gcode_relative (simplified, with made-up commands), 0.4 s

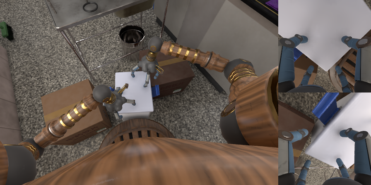R 553 -137 437, -9 20 -98, 16 97 18, 143, tips 0 -84 179, 79 0 179, 0 79 179, -92 -1 179. L 367 58 438, 9 -19 -98, -16 -97 17, 141, tips 0 85 179, 85 0 179, -2 -76 179, -77 -3 179. Camera 92 -11 1234, 39 -7 -92, -18 -98 0

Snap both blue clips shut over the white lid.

T1 G91 G1 X-20.7 Y-33.2 Z8.8 A11.2 B-7.7 C-5.6 S152.6
T1 M100 (thumb) 0.0 0.9 0.0
T1 M100 (ring) 6.7 1.0 0.1
T2 G91 G1 X26.4 Y29.9 Z9.3 A-10.9 B7.9 C-5.5 S151.6
T2 M100 (middle) 1.1 -7.6 0.0
T2 M100 (ring) -5.9 2.1 0.0
